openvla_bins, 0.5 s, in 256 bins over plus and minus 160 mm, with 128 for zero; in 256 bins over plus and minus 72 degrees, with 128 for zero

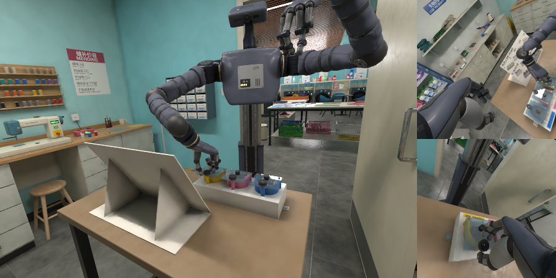R -6 122 743, 7 97 25, 85 -19 48, 34, tips 15 22 124, 24 72 125, 6 71 125, -10 40 66, -22 39 59. L 220 -230 492, 7 97 25, 87 -18 47, 25, tips 15 -27 124, 24 -67 125, 6 -66 125, -10 -40 66, -21 -39 59. Base. Camera 415, -7 -97 -25

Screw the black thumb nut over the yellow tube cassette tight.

135 84 133 128 128 128 116 128 124 128 128 132 128 128 132 128 128 128 128 128 128 128 128 128 128 128 128 128 66 128 128 128 128 128 128 128 128 128 128 128 128 128 128 128 128 128 128
